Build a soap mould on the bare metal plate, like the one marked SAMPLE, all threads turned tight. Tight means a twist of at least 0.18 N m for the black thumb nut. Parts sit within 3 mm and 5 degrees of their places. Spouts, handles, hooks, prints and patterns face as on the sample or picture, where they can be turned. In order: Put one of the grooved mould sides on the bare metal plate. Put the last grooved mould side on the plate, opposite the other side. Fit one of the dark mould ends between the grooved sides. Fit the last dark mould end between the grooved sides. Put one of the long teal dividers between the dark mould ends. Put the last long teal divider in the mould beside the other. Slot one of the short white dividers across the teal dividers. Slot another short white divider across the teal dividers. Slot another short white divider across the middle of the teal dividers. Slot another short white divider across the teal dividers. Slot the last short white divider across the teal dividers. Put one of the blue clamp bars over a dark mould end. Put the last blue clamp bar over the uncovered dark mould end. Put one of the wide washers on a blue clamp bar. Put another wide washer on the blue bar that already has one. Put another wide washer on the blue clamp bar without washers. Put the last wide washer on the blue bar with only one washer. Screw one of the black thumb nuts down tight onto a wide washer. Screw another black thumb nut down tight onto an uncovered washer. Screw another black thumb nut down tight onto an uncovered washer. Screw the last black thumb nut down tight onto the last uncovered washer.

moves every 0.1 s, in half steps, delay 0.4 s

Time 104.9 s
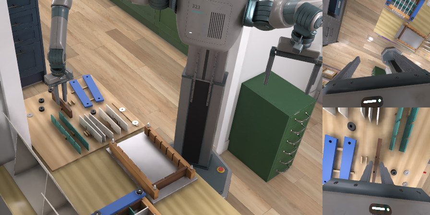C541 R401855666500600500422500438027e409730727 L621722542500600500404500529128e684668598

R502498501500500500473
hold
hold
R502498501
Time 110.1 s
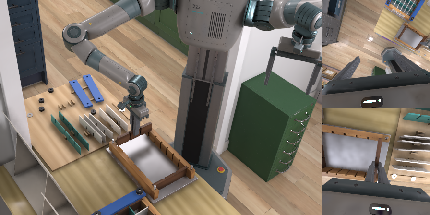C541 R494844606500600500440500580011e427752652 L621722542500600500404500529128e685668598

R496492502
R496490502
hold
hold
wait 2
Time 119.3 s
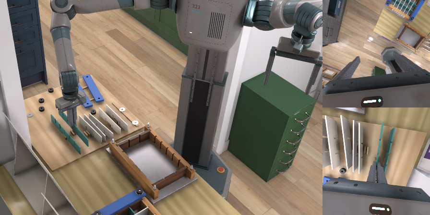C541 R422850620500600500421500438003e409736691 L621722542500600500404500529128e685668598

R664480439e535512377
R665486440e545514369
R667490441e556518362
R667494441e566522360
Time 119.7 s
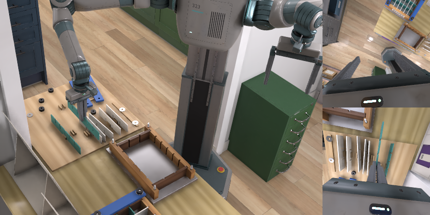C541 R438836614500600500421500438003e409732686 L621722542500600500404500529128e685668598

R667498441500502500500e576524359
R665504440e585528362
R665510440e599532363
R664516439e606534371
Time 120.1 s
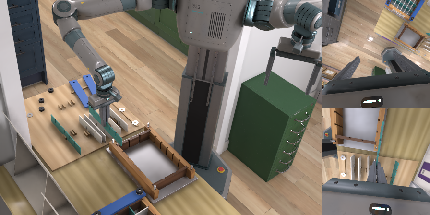C541 R464833604500600501421500439003e415734666 L621722542500600500404500529128e685668598

R662522443e615538379
R643534448497500501500e611542398
R619542457e598542420
R579546474
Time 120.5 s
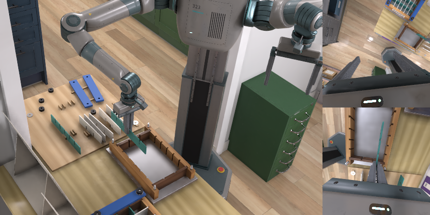C541 R490834594500600501420500440003e428738644 L621722542500600500404500529128e685668598

R546542487499502497500
R518528497
hold
hold
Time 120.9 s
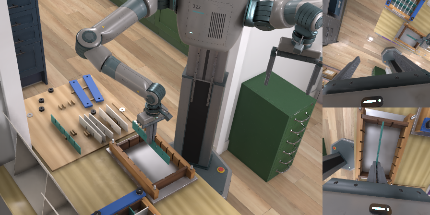C541 R514839585499600501420500440003e445744627 L621722542500600500404500529128e685668598

hold
hold
hold
hold
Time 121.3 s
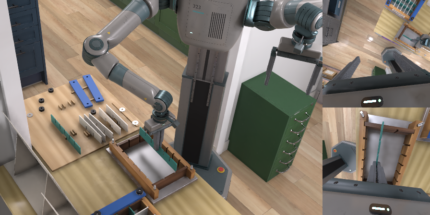C541 R519844583500600501420500440003e451748624 L621722542500600500404500529128e685668598

R496498502
R495498504
hold
hold
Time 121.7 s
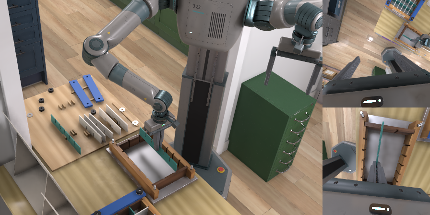C541 R520845583500600501420501440003e451748624 L621722542500600500404500529128e685668598

hold
hold
R499500502499500502500
R499502502496500502500
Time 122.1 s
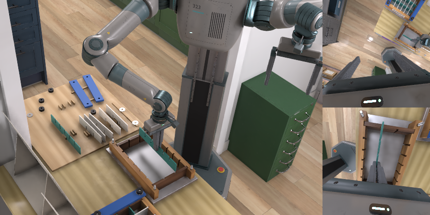C541 R519845583500600501420501440003e450748624 L621722542500600500404500529128e685668598

R499504502
R500504504500500500500
R500506504
R498508503
R499508502501500498500
R499506502
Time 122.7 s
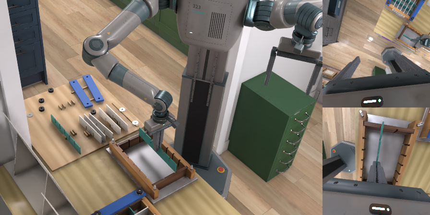C541 R519845583499600500420499440003e451748624 L621722542500600500404500529128e685668598

R499504502
hold
hold
hold
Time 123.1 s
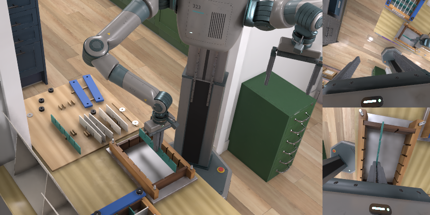C541 R519846583500600500420500440003e451749624 L621722542500600500404500529128e685668598

R498510503
R498522503
R500534504
R501540503
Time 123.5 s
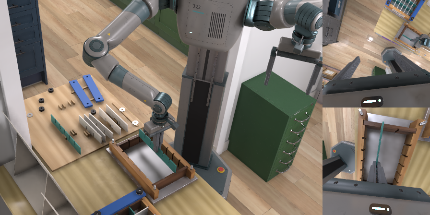C541 R519847583500600500420500440003e451750624 L621722542500600500404500529128e685668598

R499540502
R499538502
R499528502
R499520502
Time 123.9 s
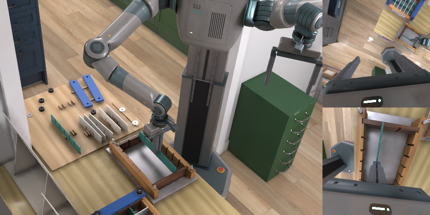C541 R519851583500600501420500440003e451751624 L621722542500600500404500529128e685668598

R499512502
hold
hold
hold
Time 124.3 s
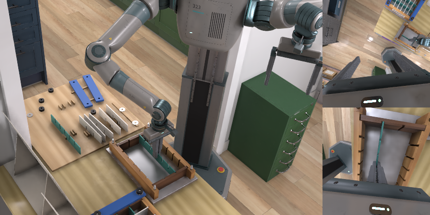C541 R519857583500600501420500440003e453755625 L621722542500600500404500529128e685668598

R500500504500500500513
hold
hold
R499498502
R499486502
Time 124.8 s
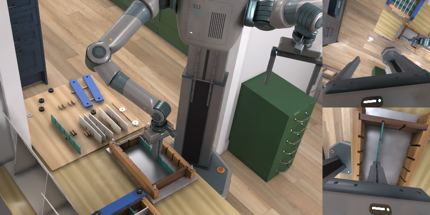C541 R519858583500600500420500440003e453756625 L621722542500600500404500529128e685668598

R499468502
R488440505e480458498
R469412510
R433406521
R388422535500498500500
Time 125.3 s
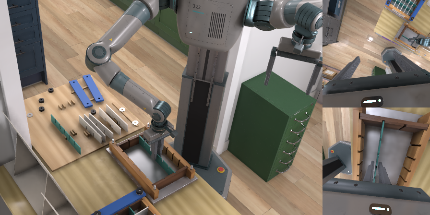C541 R519858583500600501420500440016e453757625 L621722542500600500404500529128e685668598

R351448547
R329468554e389456610
R323480556e396460618
R321486555e406460621
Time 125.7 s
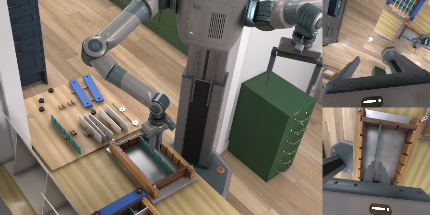C541 R517849584500600500420500440016e448749626 L621722542500600500404500529128e685668598

R323490556500498500500
R323494556
R321498555
R321504555
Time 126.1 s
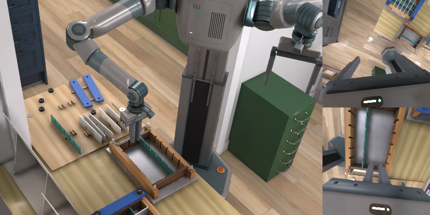C541 R491840591500600500420500440016e430741642 L621722542500600500404500529128e685668598

R321510555502498501500e460484602
R321514555e469484591
R327520553
R332526552
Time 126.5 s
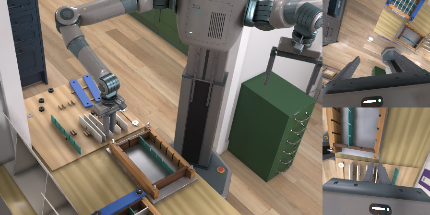C541 R463839600500600500421500439016e417737663 L621722542500600500404500529128e685668598

R359536546
R396542533
R440538521499498502500
hold
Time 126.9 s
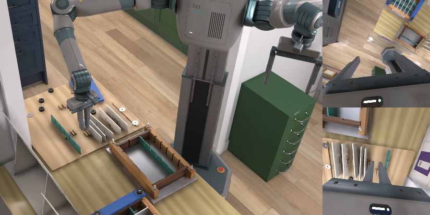C541 R434841608501600501421501438016e411734680 L621722542500600500404500529128e685668598

R491510504
hold
hold
hold
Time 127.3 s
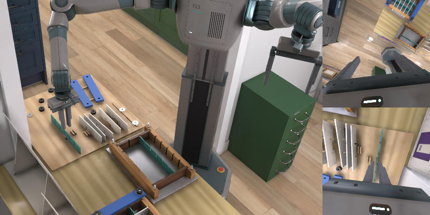C541 R415848614501600501422501438016e410736686 L621722542500600500404500529128e685668598

hold
hold
hold
R504496500
hold
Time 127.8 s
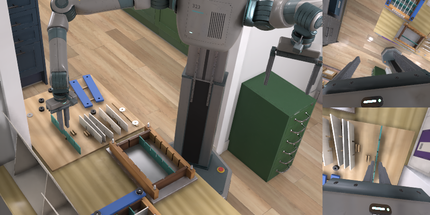C541 R414849614500600501422500438016e410737687 L621722542500600500404500529128e685668598

hold
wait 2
R502512501
R502526501
R501540503500502500500
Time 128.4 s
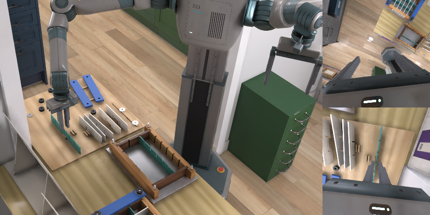C541 R414849614500600501422500438016e410737687 L621722542500600500404500529128e685668598

R501546503
R502544501e508518477
R502534501
R502522501
R502510504
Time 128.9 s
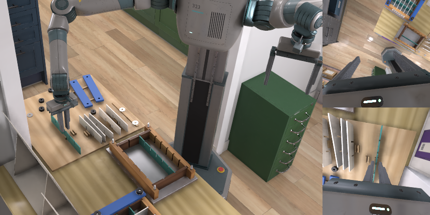C541 R414852614500600501422500438016e410738685 L621722542500600500404500529128e685668598

hold
hold
hold
R502498501500500500484
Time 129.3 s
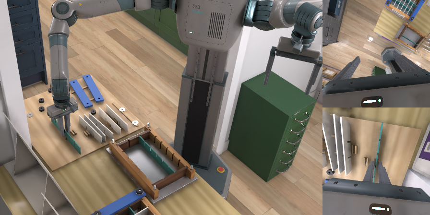C541 R414859614500600501421501438016e411741683 L621722542500600500404500529128e685668598

hold
hold
hold
hold
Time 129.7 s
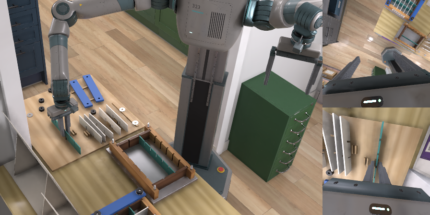C541 R414859614500600501421500438016e411741683 L621722542500600500404500529128e685668598

hold
R502482501
R502460501
R502424501
R509396500
R540384486
R580390469e498460487
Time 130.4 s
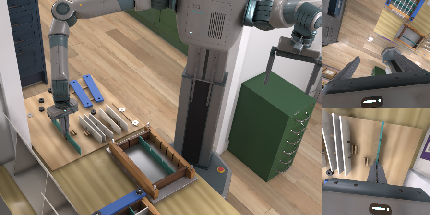C541 R414859614500600501421501438003e411741683 L621722542500600500404500529128e685668598

R617416452500500500500e507472451
R641444442e516484424
R653466438e524496405
R659478434e532506396
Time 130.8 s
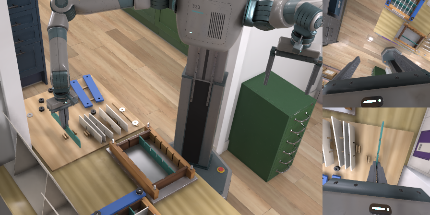C541 R415846613500600500421500438003e409735687 L621722542500600500404500529128e685668598

R661486435501502498500e541508383
R663490436
R660496437
R661498435
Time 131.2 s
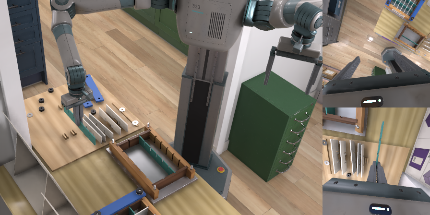C541 R432835606500600500421500438003e411732679 L621722542500600500404500529128e684668598

R661504435e576520375
R661508435498502499500
R661516435
R657522438
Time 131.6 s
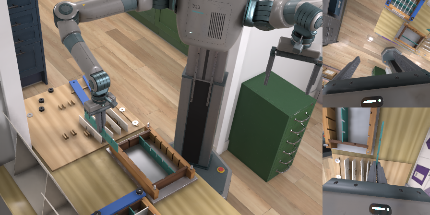C541 R460833594500600501421500439003e418733660 L621722542500600500404500529128e685668598

R639534446497500501500e601536399
R613542456496500502500
R574546471497500501500
R543540485
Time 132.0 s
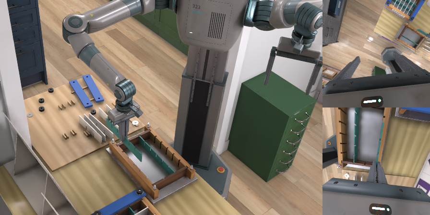C541 R482834585500600501420501440003e431737641 L621722542500600500404500529128e685668598

R518528497499500497500
hold
R499504502501500498500
hold
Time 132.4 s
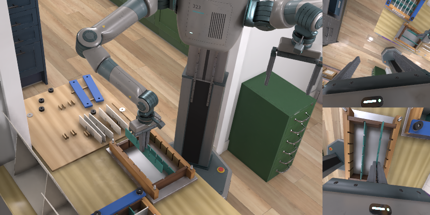C541 R504840576499600500420499440003e445742627 L621722542500600500404500529128e685668598

hold
hold
R499500502499500502500
R498500503496500502500
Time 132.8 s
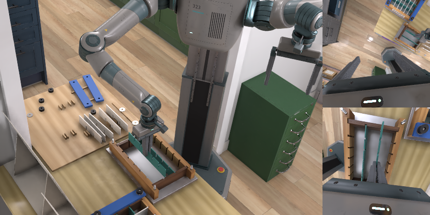C541 R508845574500600500420500440003e447745626 L621722542500600500404500529128e685668598

R498504503
R500504504500500500500
R500506504
R501508503
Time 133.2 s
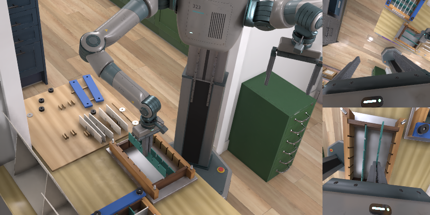C541 R508845574500600501420500440003e447745626 L621722542500600500404500529128e685668598

R499508502
R499508502
hold
hold
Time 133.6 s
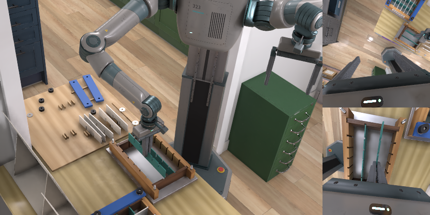C541 R508845574499600500420499440003e448746625 L621722542500600500404500529128e685668598

hold
hold
hold
hold
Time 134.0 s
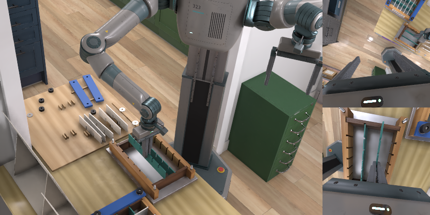C541 R508847574500600500420500440003e448747626 L621722542500600500404500529128e685668598

R496498502
R495498504
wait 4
R501510503
R501522503
